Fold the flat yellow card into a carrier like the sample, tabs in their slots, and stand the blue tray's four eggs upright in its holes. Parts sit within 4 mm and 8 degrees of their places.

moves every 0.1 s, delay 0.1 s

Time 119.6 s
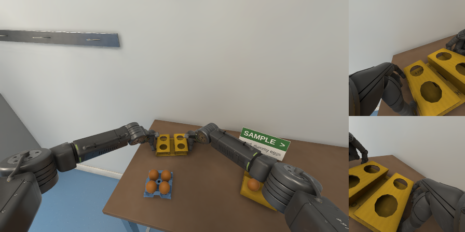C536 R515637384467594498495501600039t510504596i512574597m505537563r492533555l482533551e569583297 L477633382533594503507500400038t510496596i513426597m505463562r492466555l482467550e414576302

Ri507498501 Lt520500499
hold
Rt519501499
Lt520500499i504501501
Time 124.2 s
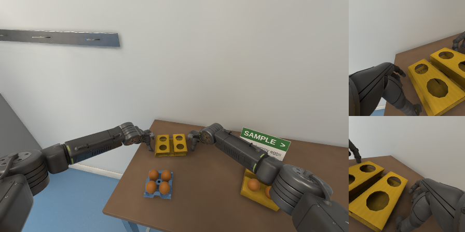C536 R519636383465594498494500600038t513505596i513574597m505537563r492533555l482533551e573583295 L473632380534594502507500400052t514504603i512416604m505463562r492466555l482467550e410575299

Lt500503501
Lt499501500i500499500
Lt499501499
Li500497499
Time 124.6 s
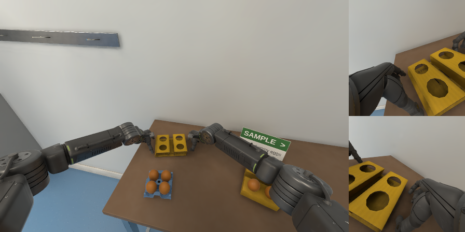C536 R519636383465594498494500600038t513505596i513574597m505537563r492533555l482533551e573583295 L473632380534594502507500400059t513509604i513413604m505463562r492466555l482467550e410575299

hold
R500496499500499500500t500495505i500506506 L500497498t500491501i500506501
R501490498500498500500t500491509i500511508 L499493498t500485502i500512502
R501483498500496500500t500486506i500512505 L499488498500500501500t500483501i500512501
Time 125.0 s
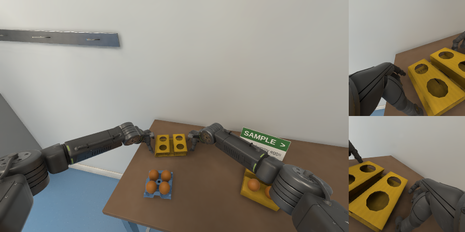C536 R518635383465594498494500600043t513502599i512579601m505537563r492533555l482533551e573583295 L472632380534594502507500400054t513505604i513415605m505463562r492466555l482467550e410575299

R502477498500495500500 L499485498500500502500t500487500i500512500e499490503
R500475498500493500500i500503499 L502483498500500504500t500496500i500511500
R497476498500491500500i500501500 L505484499500500506500t500496500i500505500
R493481498500489500500 L510486499500500507500t500499500i500501500
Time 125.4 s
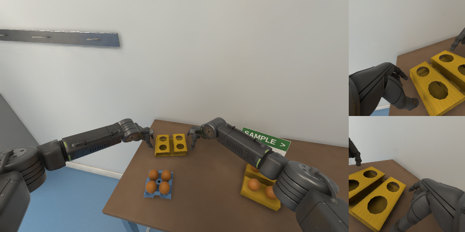C536 R519628383466594496488500599060t513490603i513589604m505537563r492533555l482533551e575581296 L472627380532595502507500400032t513492604i513430605m505463562r492466555l482467550e409572300

R490486499500488501500 L515490500500501508500t500493500i500504500m500500499r500500499l500500499
R488491500500488501500 L518493500500500508500t500499500i500502500m499500500r500501500l501500500
R487495500499487501500 L521496500500500509500t500497500i500504500m500500499r500501500
R486497500500487500500 L520498500500500509500t500502500i500499500m500500501r500500501l500500501
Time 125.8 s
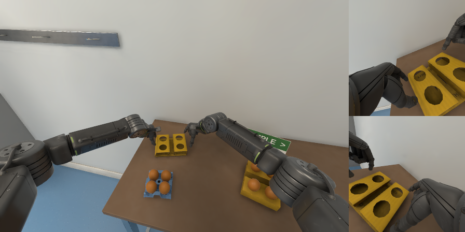C536 R515624383466594491475500597060t513490603i513589604m505537563r492533555l482533551e573578297 L476624380523597502507500400027t513488605i513433605m505463562r492466555l482467550e413570303

R485498499500487501500 L519500499500500508500i500499500
R485500499500487501500 L517502499500500506500
R485501499500488501500 L514505499500500505500
R487504499500489500500 L510506499
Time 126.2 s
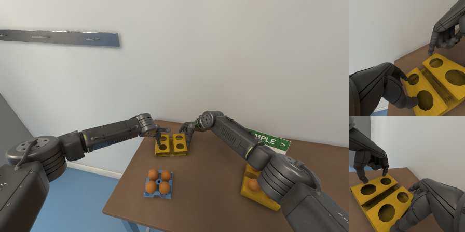C536 R511624383467593486461500592060t513490603i513589604m505537563r492533555l482533551e566578299 L482625380515599502507501400028t513489605i513432605m505463563r492466556l482467550e419570306

R490506499500492500500 L507507499500500502500
R494508498500495500500 L504508499
R498508498 L503510499500500501500
R500508497 L501510499
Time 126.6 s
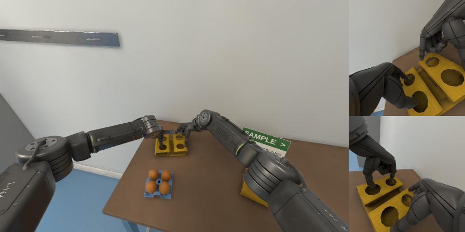C536 R507626383468593483453500588060t513490603i513589604m505537563r492533555l482533551e558576300 L484628380513599501506500400029t513489605i513432605m505463563r492466556l482467550e423571307

R501508497 L500510499
R501508497 L499507499
R500507497 L498504498
R500509497 L496502499
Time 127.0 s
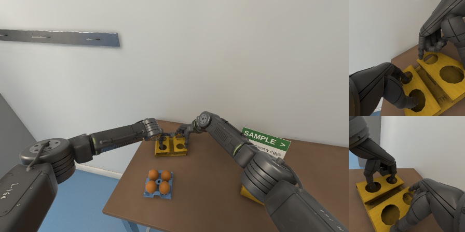C536 R507628383468593483452500588061t513489603i513589604m505537563r492533555l482533551e555577301 L484631380512599501507500400029t513489605i513432605m505463563r492466556l482467550e424572307

R500510497 L495501499
R500510498 L495500500
Rt498502500 L495500500
R500510497t498503501 L495500500
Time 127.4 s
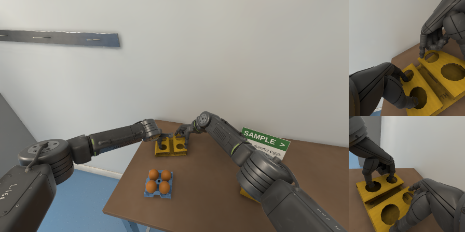C535 R507629384468593482452500588063t514488603i513590604m505537563r492533555l482533551e553576302 L483631381512599501507501400029t513489605i513432605m505463563r492466556l482467550e423573307

R500510497 L494500500e497496500
Ri499499500 L494500500t498500500
Rt497504501 L494500500
L495500500
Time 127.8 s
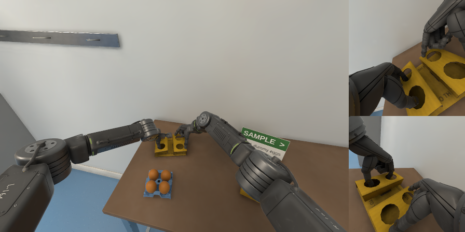C535 R507629384468593483452500588063t514488603i514590603m505537563r492533555l482533551e552576302 L481631381512599501507501400029t513489605i513432605m505463563r492466556l482467550e421572307

Ri498498501
Rt496505501 L499500500
Ri498497501 Lm500500499
Rt496506501
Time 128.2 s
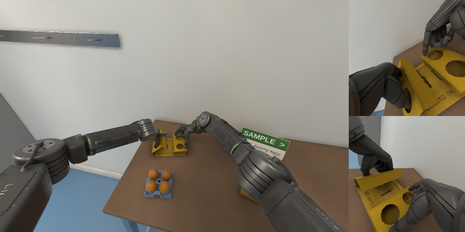C535 R507629384468593483452500588063t514488603i513590603m505537563r492533555l482533551e552576302 L480631381512599501507501400029t512489605i513432605m505463563r492466556l482467550e421572307

hold
Rt496507501
hold
L500501501
Ri498496501 L500501502
Lm500500501
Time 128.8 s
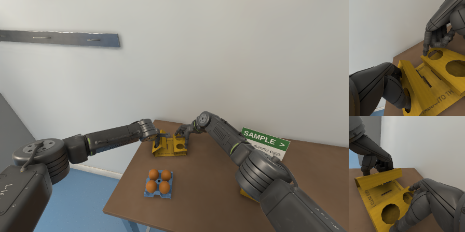C535 R507629384469593482452501588062t514488603i513591603m505537563r492533555l482533551e552576302 L480631381512599501507501400029t512489605i513432605m505463562r492466556l482467550e421572307

Rt495506500i498495501
Ri498494502
hold
Rt495507501
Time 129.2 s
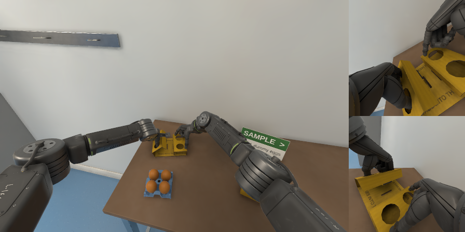C535 R507629384468593482452501588063t513488602i513591603m505537563r492533555l482533551e552576302 L480631381512599501507501400029t512489605i513432605m505464562r492466556l482467550e421572307

Ri499493502
hold
hold
Ri499493502
hold
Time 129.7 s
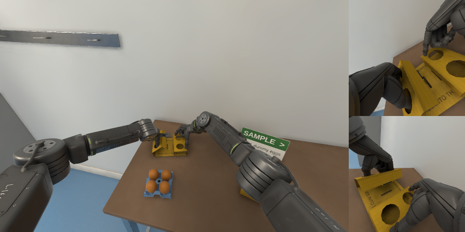C535 R507629384468593482452500588063t513488602i513590603m505537563r492533555l482533551e552576302 L480631381512599501507501400029t512489605i513432605m505463563r492466556l482467550e421572307

Rt494508501
Ri499492502
hold
hold
Ri499491502
hold
Ri499489503
Rt493508501i499488503
Ri499486503
Ri499485503
hold
hold
hold
hold
hold
Rt492509501
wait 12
Lm500500499
hold
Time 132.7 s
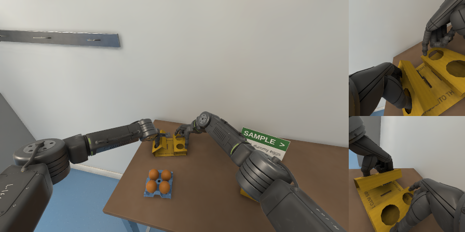C535 R507629385468593483453500588063t513487602i513589603m505537563r492533555l482533551e552576302 L480631381512599501507501400029t512489605i513432605m505463563r492466556l482467550e421572307

hold
Rt493509502 Lm500500501
Lm500500501
hold
Rt493509501
Rt494509501
Ri500487503
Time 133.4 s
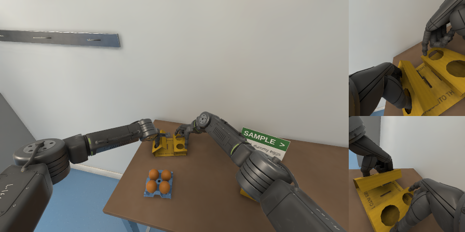C535 R507629385468593483453499588063t513487602i513589603m505537563r492533555l482533551e553576302 L480631381512599501507501400029t512489605i513432605m505464562r492466556l482467550e421572307

Rt493508501
hold
Rt495507501
hold
Rt496507501
Ri499486503
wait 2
Rt496507501
Ri498486503
L500500500
R501511497 L497496500500500498500
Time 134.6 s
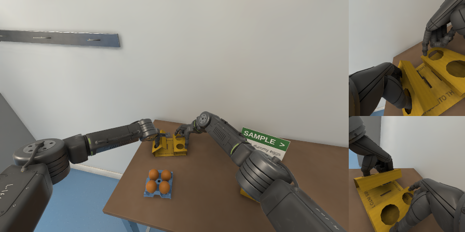C535 R507629384468593483452500588063t513487602i513589603m505537563r492533555l482533551e552576302 L480631381512599501507501400029t512489605i513432605m505464562r492466556l482467550e421572307

R501512497 L494491501500500496500
R501513497 L491487501500500493500
L489485500500500490500
R500514497 L486484500500500488500
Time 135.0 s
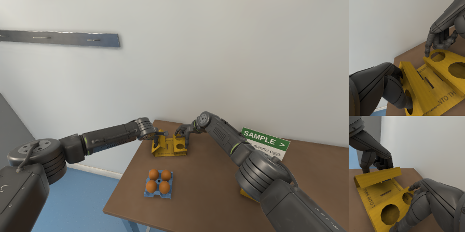C535 R507629384468593483452500588063t513487602i513589603m505537563r492533555l482533551e552576302 L479629381516599502507501400029t512489605i513432605m505463563r492466556l482467550e419571306

L484484500501500488500
L481485500501500489500
L481487500501500490500
Rt497506500 L482490500500500493500
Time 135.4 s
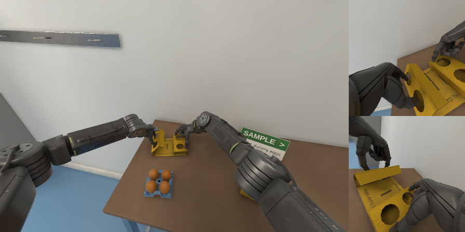C535 R507629385468593483452500588063t514487602i513590603m505537563r492533555l482533551e551576302 L474623381528596503507501400029t512489605i513432605m505463563r492466556l482467550e411570303

L485493500
Rt497507501 L490496500
hold
Rt497508502
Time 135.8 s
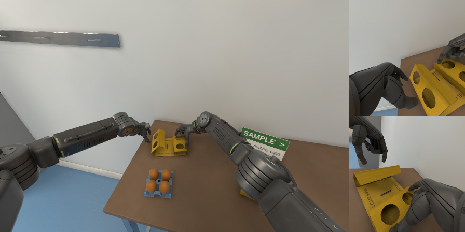C535 R507629385468593483452499588063t514487601i513590603m505537563r492533555l482533551e552576302 L469620381534594503507501400029t512489605i513432605m505463563r492466556l482467550e406570300

hold
Rt497509502
hold
Rt497510502i497486503
hold
Lt500503501i499496501
Rt497510502 Lt500509501i499491501
Lt501513500i500484499
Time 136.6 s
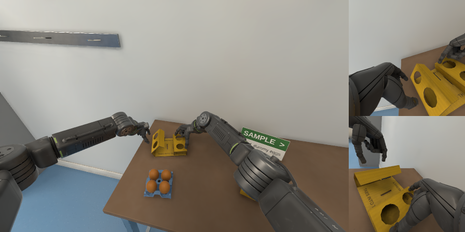C535 R507629385468593483452500588063t514487602i513590603m505537563r492533555l482533551e551576302 L468620381534594503507500400032t512491605i512430606m505463563r492466556l482467550e406570300

Lt501514499i501484498
Lt501510499i501490498
Lt500509498i500495498
Li500498499
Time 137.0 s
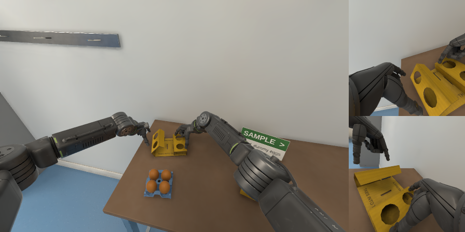C535 R507629385468593483452500588063t514487602i513590603m505537563r492533555l482533551e551576302 L468620381534594503507500400056t513507604i513413604m505463563r492466556l482467550e406570300

hold
Rt497511502 Li500500501
hold
Li500499500
Li500499500
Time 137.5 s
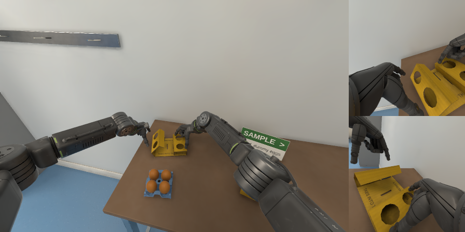C535 R507629385468593483452500588063t514488602i513590603m505537563r492533555l482533551e551576302 L468620381534594503507500400060t513511603i513412604m505463563r492466556l482467550e406570300

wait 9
Rt497511503
hold
hold
hold
R501514497 L502502498503506501500t500491500i500505501
L504504496507511503500t500487497i500510499
L505506493510516504500t500488494i500511495
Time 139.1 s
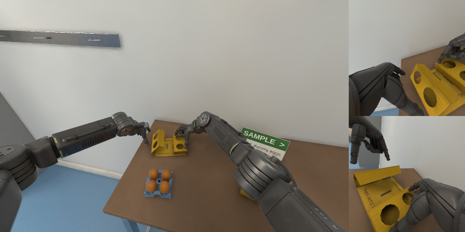C535 R507629385468593483452499588063t514487602i513589604m505537563r492533555l482533551e552576302 L468620381534594503505501400058t513508604i513412604m505463563r492466556l482467550e406570300

Rt496511502 L506506492511517504500
Rt496510502 L506506492511518504500t500497495i500504494
Rt496509501 L506506492511518504500t500497499i500503500m500500499r500500499l500500499e493499495
Rt496508501 L506506493511518504500t500500499i500502498m500500499
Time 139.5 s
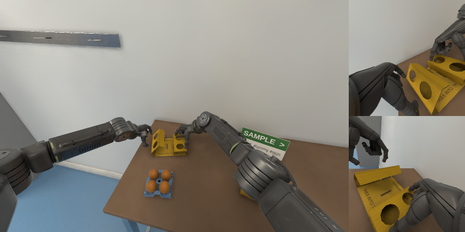C535 R507629385468593483452499588062t514488603i513589603m505537563r492533555l482533551e551576302 L470622378531595508487512402040t513496598i513424599m505463563r492466556l482467550e403571298

Rt496507500 L506506493511518504500t500500499m501500500
Rt496506500 L505507492511518504500i500500498m500500501
L505507493511518503500r500500501l500500501
L504507496509516501500
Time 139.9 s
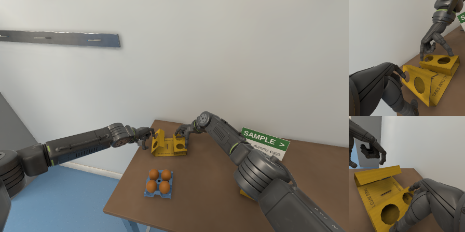C535 R507629385468593483452499588063t514487602i513589603m505537563r492533555l482533551e551576302 L472624376528595514466524409038t513495596i513426597m506463562r492466555l482467549e401570296

L504507499508514499500
L503507501507512497500
L504507503507511495500e507478511
Rt497508501 L505508505508511495500e517463519
